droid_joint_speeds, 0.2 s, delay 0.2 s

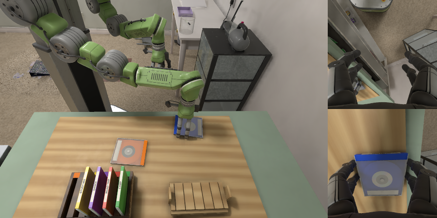R joints -13 41 17 38 39 -117 -58, 645 -67 19, 0 0 -100, -35 94 0, 112, tips 19 -66 147, 18 62 147, -18 62 148, -18 -65 147. L joints -14 -46 96 63 50 -137 -25, 423 120 102, 11 1 -99, 0 100 1, 100, tips 18 59 147, 18 -58 147, -18 -59 147, -18 59 147. Torso joints 657. Base. Camera 770 -545 662, -29 60 -75, 88 47 4

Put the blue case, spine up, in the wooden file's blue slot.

[0.00, -0.11, 0.23, 0.06, 0.16, -0.28, 0.16, 0.23, 0.000, 0.000, 0.000, 0.000, 0.000, 0.000, 0.000, 0.005, 0.000, 0.000, 0.000, 0.000, 0.00, -0.03, 0.01, 0.03, 0.00, 0.00, 0.00, 0.20, 0.000, 0.000, 0.000, 0.000, 0.000, 0.000, 0.000, 0.000, 0.000, 0.000, 0.000, 0.000, 0.001, 0.000, 0.000, 0.00]
